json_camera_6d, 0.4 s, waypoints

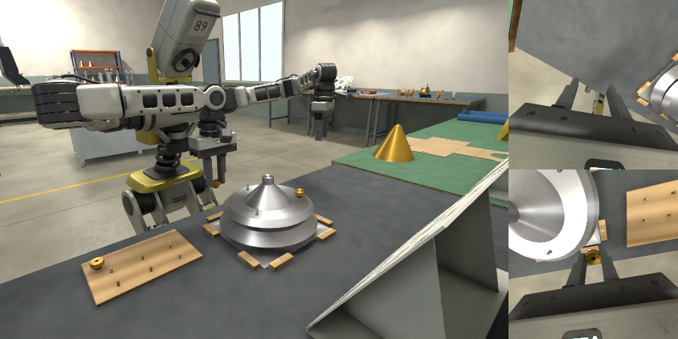R -100 27 721, 1 94 33, -75 23 -62, 26. L 237 -120 987, 2 94 34, -51 30 -81, 52. Base. Camera 1224, -1 -94 -34
{"right": {"position": [-0.100, 0.027, 0.721], "rotation": [0.662, 0.245, -0.708, -0.749, 0.228, -0.622], "gripper": 0.026}, "left": {"position": [0.237, -0.120, 0.987], "rotation": [0.859, 0.160, -0.486, -0.512, 0.296, -0.807], "gripper": 0.052}, "base": [0.000, 0.000, 0.000]}

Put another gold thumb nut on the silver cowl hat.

{"right": {"position": [-0.050, 0.002, 0.749], "rotation": [0.988, 0.040, -0.149, -0.154, 0.332, -0.931], "gripper": 0.000}, "left": {"position": [0.237, -0.121, 0.987], "rotation": [0.859, 0.160, -0.487, -0.512, 0.295, -0.807], "gripper": 0.052}, "base": [0.000, 0.000, 0.000]}
